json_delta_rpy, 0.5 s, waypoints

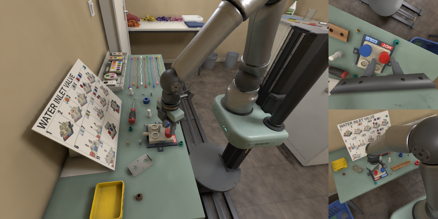R 431 149 903, 0 0 -100, -46 89 0, 41. Base. Camera 515 555 1379, -11 -73 -67, -99 13 3

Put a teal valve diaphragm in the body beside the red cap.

{"arm": {"position": {"x": 90.6, "y": -42.2, "z": 22.9}, "rotation": {"roll": -0.1, "pitch": 0.1, "yaw": 29.7}}, "base": {"forward": 0.0, "left": -0.8, "turn_left": 0.0}}
